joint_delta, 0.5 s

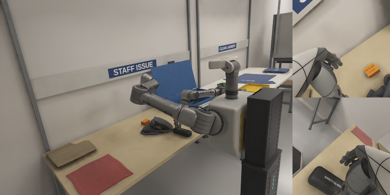R joints 59 59 -52 134 94 -64 -13, 469 -83 898, 0 0 -100, -10 100 0, 85, tips 11 3 135, 25 103 136, 6 105 135, -11 106 131. L joints 103 40 -85 84 73 -72 72, 785 49 1061, -1 0 -100, -100 -4 1, 85, tips 11 -2 134, 24 -103 136, 6 -103 135, -11 -103 131. Torso joints 623. Base. Camera -392 976 1549, 73 -61 -29, -66 -74 -11

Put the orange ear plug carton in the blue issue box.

R452483465490434522480498t499498499i500499500m500496500r500497500 L455360468310468565477495t500499500i500503500m500504500r500505500 T501 B500500500
